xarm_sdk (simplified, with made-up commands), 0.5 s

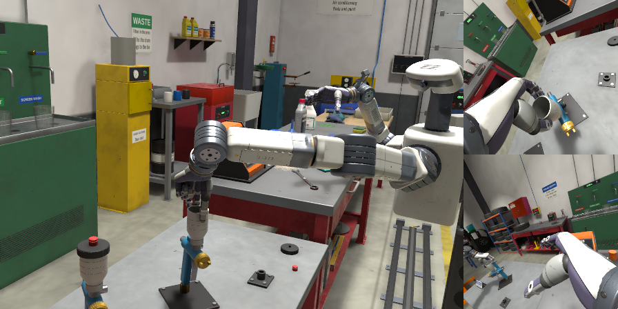R 451 -77 470, -1 90 -43, 94 16 31, 96, tips 15 -12 123, 21 106 124, 4 106 125, -13 107 122, -28 104 102. L 480 673 265, 1 0 -100, -80 60 0, 52, tips 16 -13 125, 24 -81 125, 7 -81 125, -10 -42 56, -22 -41 51. Base. Camera -90 1501 654, 49 -84 -24, -86 -51 5
right.set_servo_cartesian([451.0, -76.8, 470.2, 144.2, -58.0, 131.0])
right.set_gripper_position(850)
right.move_thumb(14.9, -12.0, 123.1)
right.move_index(21.1, 105.6, 124.2)
right.move_middle(3.9, 106.3, 125.3)
right.move_ring(-12.5, 106.7, 121.6)
right.move_little(-28.1, 104.4, 102.2)
left.set_servo_cartesian([479.7, 672.7, 264.8, -179.8, 0.4, -126.6])
left.set_gripper_position(463)
left.move_thumb(15.5, -13.3, 124.5)
left.move_index(23.8, -80.5, 125.3)
left.move_middle(6.6, -80.5, 125.4)
left.move_ring(-9.9, -41.7, 56.2)
left.move_little(-21.7, -41.4, 51.3)
base.move(0.0, 0.0, 0.0)

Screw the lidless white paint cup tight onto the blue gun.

right.set_servo_cartesian([451.2, -77.0, 470.1, 144.2, -58.1, 131.0])
left.set_servo_cartesian([477.7, 672.8, 263.5, -180.4, 0.0, -98.3])
left.set_gripper_position(555)
left.move_thumb(14.9, -8.0, 124.6)
left.move_index(23.8, -86.2, 125.2)
left.move_middle(6.5, -85.8, 125.4)
left.move_ring(-9.9, -40.6, 63.7)
left.move_little(-20.9, -39.6, 58.0)
